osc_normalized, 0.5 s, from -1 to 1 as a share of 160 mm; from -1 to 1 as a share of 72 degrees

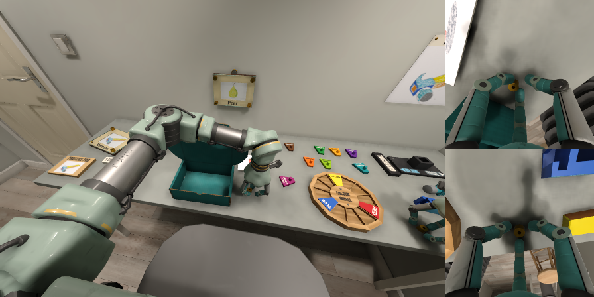R 399 -594 16, 0 0 -100, -67 -74 0, 34, tips 0 -25 146, 22 12 147, -22 12 146. L 440 -46 17, 1 1 -100, -42 -91 -2, 22, tips 0 19 147, 17 -9 147, -17 -9 146. Base. Camera 108 11 527, 73 13 -67, 17 -98 0

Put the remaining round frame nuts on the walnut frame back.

[0.000, 0.000, 0.000, 0.000, 0.000, 0.000, 0.52, 0.000, 0.000, 0.000, 0.000, 0.000, 0.000, 0.000, 0.000, 0.000, -0.005, -0.005, -0.001, -0.004, 0.004, 0.000, 0.70, 0.000, 0.000, 0.000, -0.005, -0.001, -0.006, 0.000, 0.000, 0.000, 0.000, 0.000, 0.000]
